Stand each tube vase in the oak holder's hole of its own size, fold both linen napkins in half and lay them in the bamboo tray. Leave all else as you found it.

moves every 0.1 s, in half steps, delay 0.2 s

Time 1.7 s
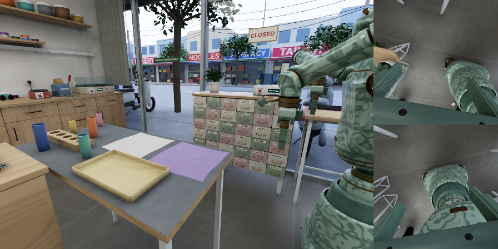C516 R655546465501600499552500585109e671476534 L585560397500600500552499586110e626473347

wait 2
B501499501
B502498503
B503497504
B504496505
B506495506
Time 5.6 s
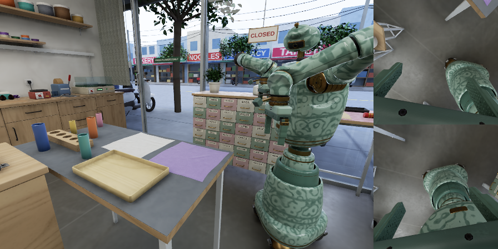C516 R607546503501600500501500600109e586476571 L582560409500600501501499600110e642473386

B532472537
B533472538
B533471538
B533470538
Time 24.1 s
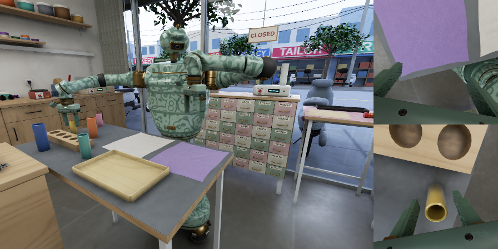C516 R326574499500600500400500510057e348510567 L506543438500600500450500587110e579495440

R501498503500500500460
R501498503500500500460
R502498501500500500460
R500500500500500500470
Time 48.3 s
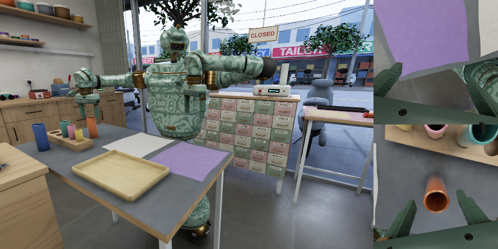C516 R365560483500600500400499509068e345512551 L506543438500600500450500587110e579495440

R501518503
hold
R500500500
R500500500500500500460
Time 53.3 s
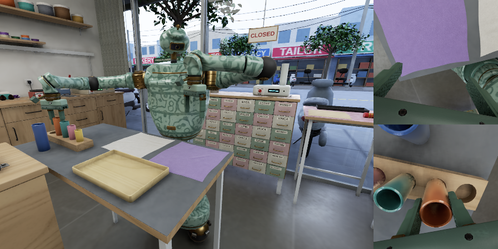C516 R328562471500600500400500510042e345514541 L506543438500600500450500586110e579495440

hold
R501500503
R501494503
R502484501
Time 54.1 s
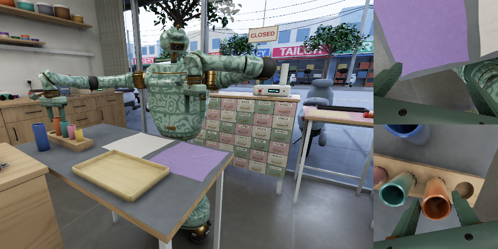C516 R328553470500600500400500509057e345512541 L506543438500600500450500587110e579495440

R497472418502500501507
R498488402
R498496402499500502506
R497498411
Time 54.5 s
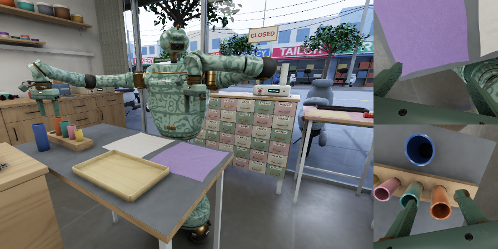C516 R328548456500600501400500509066e347510523 L506543438500600500450500586110e579495440

R497498430
R498500451
R497500475
R499500490
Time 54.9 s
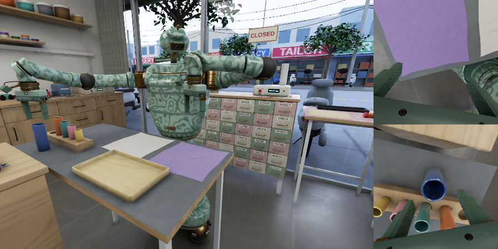C516 R327548441500600500400500509072e354509506 L506543437500600500450500587110e579495440

hold
hold
R501512503
R501528503
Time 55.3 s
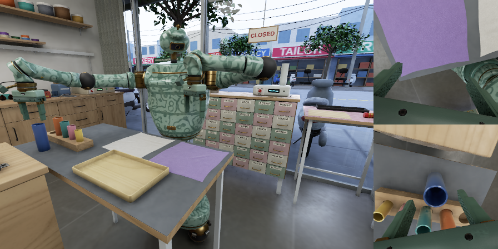C516 R327548440500600500400500509072e355509505 L506543438500600500450500587110e579495440

R500548504
R502560504
R502554504
R501538503
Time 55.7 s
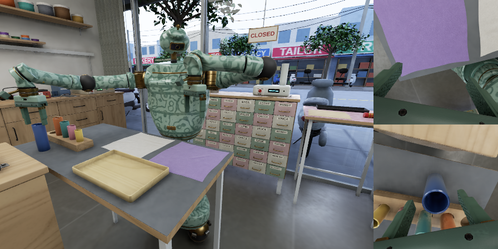C516 R327557440500600500400500510072e354513507 L506543438500600500450500586110e579495440

R501518503
hold
hold
R500498500500500500460
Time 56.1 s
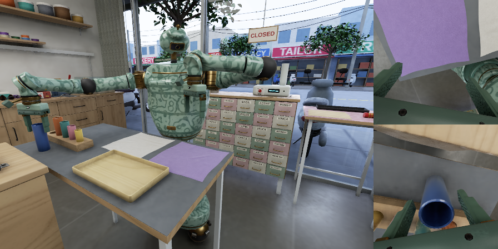C516 R327562441500600500400500510072e354516508 L506543438500600500450500586110e579495440

R500498500500500500460
R502498501500500500460
R501498503500500500490
R499498502500500500490
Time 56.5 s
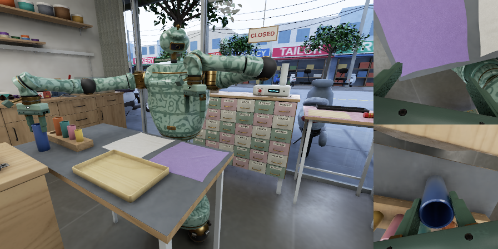C516 R328562440500600500400500510046e354516507 L506543438500600500450500586110e579495440

R499488502500500500490
R500472500
R500442500
R502418501
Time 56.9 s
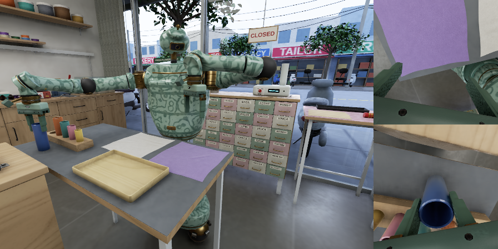C516 R327560441500600500400500510046e354515507 L506543438500600500450500587110e579495440

R502400501
R502392501
R501388503
R497394512
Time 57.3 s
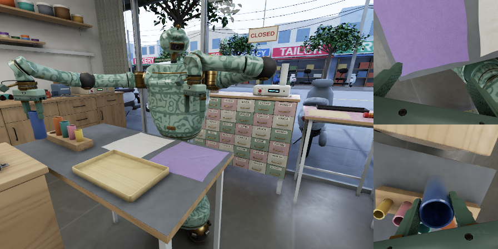C516 R327541441500600500400500509046e355505505 L506543438500600500450500586110e579495440

R484426544
R470462578
R460488600502502501500e456498595
R462498606e460498600
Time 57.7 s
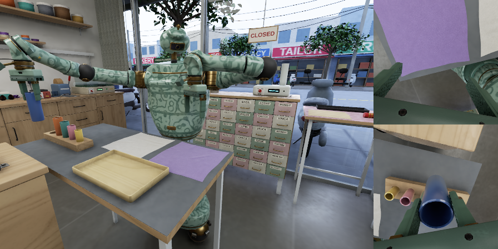C516 R325525449500600500400500509046e353497510 L506543437500600500450500587110e579495440

R464500605e468496603
R466506604501500498500
R469518591
R474534576
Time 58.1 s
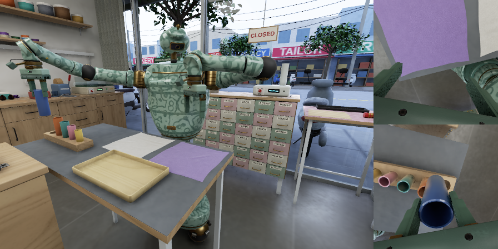C516 R317525470499600500400499510046e347497530 L506543438500600500450500586110e579495440

R484552544
R495566516
R502570501
R502568501
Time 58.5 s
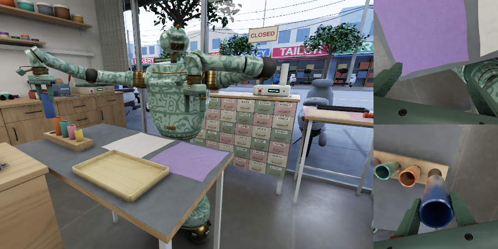C516 R313535480499600500400499510046e345503541 L506543438500600500450500586110e579495440

R501552503
R501534503
R502516501
hold
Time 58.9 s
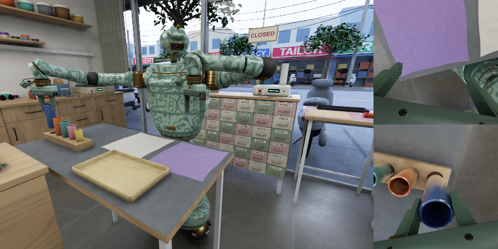C516 R313547480499600500401499510046e345507543 L506543438500600500450500586110e579495440

hold
hold
R500506500
R501516498
R501524498
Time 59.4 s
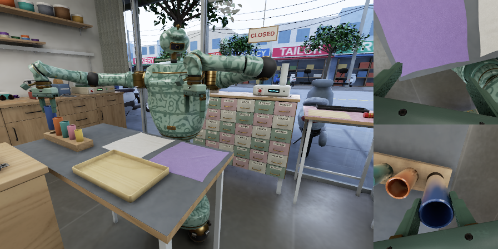C516 R313549480499600500401499510046e345507544 L506543438500600500450500587110e579495440

R501528498
R502530501
R502530501500498500500
R502526501
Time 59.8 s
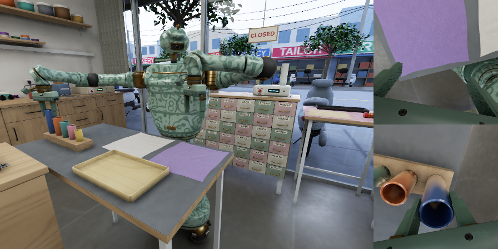C516 R313554479499600500401499510046e345509544 L506543438500600500450500587110e579495440

R500518500
R502510501
hold
hold
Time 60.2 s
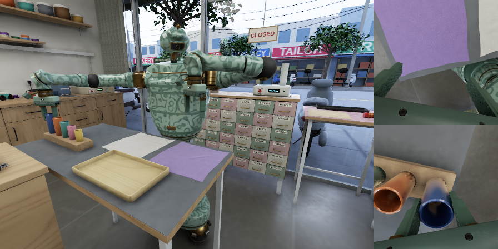C516 R313559479499600500400499509046e345510544 L506543438500600500450500587110e579495440

hold
R500502500499500497512
hold
R502500501500500500500
R501498503
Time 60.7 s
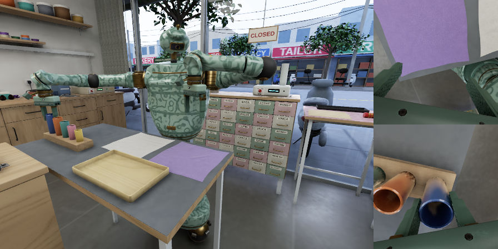C516 R313559479500600500400500509058e345510544 L506543438500600500450500586110e579495440

R499492502
R500480500
R503456499
R504430500
